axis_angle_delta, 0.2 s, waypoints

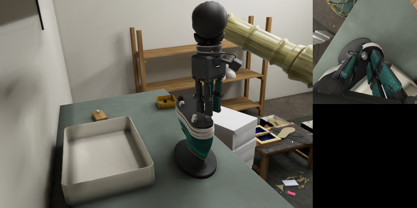R 512 -41 227, 0 -1 -100, 72 70 -1, 22. Base. Camera 581 648 517, 10 -92 -37, -99 -8 -7

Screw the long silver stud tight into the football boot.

position: 0.1 0.0 0.0; rotation: 0.00 0.00 1.00 26.5
base: 0.0 0.0 0.0
